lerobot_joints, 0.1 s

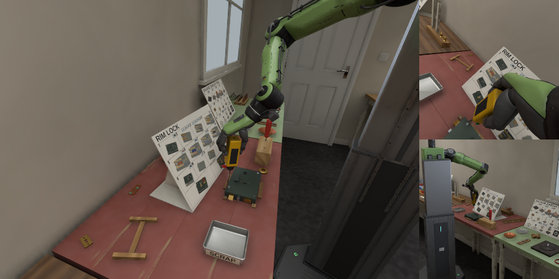R joints -49 62 113 -56 106, 253 -471 198, 1 1 -100, 58 -81 0, 36, tips 8 20 124, 21 69 125, 4 73 125, -13 68 122. Torso joints 917. Base. Camera 788 -185 550, -72 -52 -45, -60 80 3
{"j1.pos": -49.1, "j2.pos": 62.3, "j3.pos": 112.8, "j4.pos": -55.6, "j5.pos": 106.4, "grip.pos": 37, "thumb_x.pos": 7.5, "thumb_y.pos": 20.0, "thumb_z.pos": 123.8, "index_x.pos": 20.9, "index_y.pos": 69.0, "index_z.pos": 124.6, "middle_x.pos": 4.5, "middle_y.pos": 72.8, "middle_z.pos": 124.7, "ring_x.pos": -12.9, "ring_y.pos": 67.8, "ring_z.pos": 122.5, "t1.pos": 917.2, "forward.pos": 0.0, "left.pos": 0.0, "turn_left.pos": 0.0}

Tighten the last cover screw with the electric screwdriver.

{"j1.pos": -48.8, "j2.pos": 61.5, "j3.pos": 112.0, "j4.pos": -54.8, "j5.pos": 105.6, "grip.pos": 22, "thumb_x.pos": 13.2, "thumb_y.pos": 53.9, "thumb_z.pos": 113.5, "index_x.pos": 19.9, "index_y.pos": 50.7, "index_z.pos": 119.0, "middle_x.pos": 4.4, "middle_y.pos": 58.5, "middle_z.pos": 120.2, "ring_x.pos": -11.9, "ring_y.pos": 66.9, "ring_z.pos": 122.7, "t1.pos": 917.0, "forward.pos": 0.2, "left.pos": 0.0, "turn_left.pos": 0.0}
